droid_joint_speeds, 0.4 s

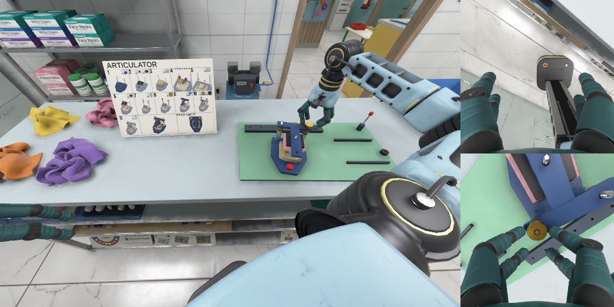R joints 92 100 -84 96 -90 98 160, 353 -559 129, 0 0 -100, 96 29 0, 31, tips 18 -24 131, 19 24 131, -19 21 130, -19 -21 130. L joints 125 65 -101 128 -65 98 -27, 350 216 214, 0 0 -100, 0 -100 0, 112, tips 19 66 131, 19 -66 131, -19 -66 131, -19 66 131. Torso joints 676. Base. Head -33 50. Camera 117 -44 512, 54 -35 -76, -55 -84 0

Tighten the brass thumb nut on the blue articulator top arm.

[-0.11, -0.08, 0.10, 0.00, 0.02, -0.01, -1.88, 0.72, 0.000, 0.000, 0.000, 0.000, 0.000, 0.000, 0.000, 0.003, 0.000, 0.000, -0.003, 0.000, 0.00, 0.00, 0.00, 0.00, 0.00, 0.00, 0.00, 0.00, 0.000, 0.000, 0.000, 0.000, 0.000, 0.000, 0.000, 0.000, 0.000, 0.000, 0.000, 0.000, 0.000, 0.000, 0.000, 0.000, 0.00, 0.00]
